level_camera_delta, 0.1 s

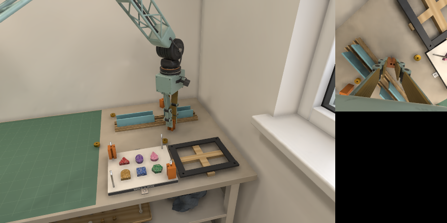R 3 553 909, 0 100 0, -52 0 -85, 27. Base. Camera 1404, -1 48 87, 100 3 0

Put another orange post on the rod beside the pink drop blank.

R499488498500500500473 B500500500
